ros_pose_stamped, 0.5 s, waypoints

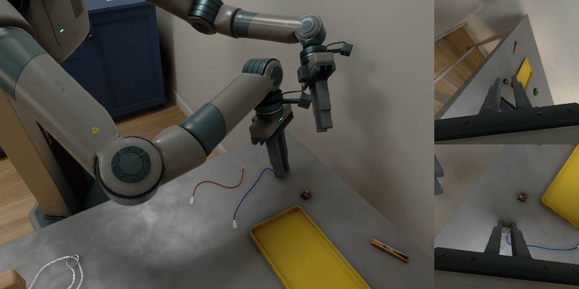R 706 -251 18, 32 -20 -93, -51 -86 1, 19. L 799 -184 118, 14 -81 -57, 0 -58 82, 26. Camera 549 -760 583, -2 72 -70, 100 6 4
right_pose: {position: {x: 0.7063, y: -0.2511, z: 0.0177}, orientation: {x: 0.947, y: -0.258, z: 0.183, w: 0.054}}
right_gripper: {position: 0.0192}
left_pose: {position: {x: 0.7993, y: -0.1841, z: 0.1183}, orientation: {x: 0.886, y: 0.032, z: 0.065, w: 0.459}}
left_gripper: {position: 0.0259}

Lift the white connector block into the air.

right_pose: {position: {x: 0.7118, y: -0.2589, z: 0.0608}, orientation: {x: 0.951, y: -0.244, z: 0.188, w: -0.004}}
right_gripper: {position: 0.0000}
left_pose: {position: {x: 0.7994, y: -0.1841, z: 0.1184}, orientation: {x: 0.886, y: 0.032, z: 0.065, w: 0.459}}
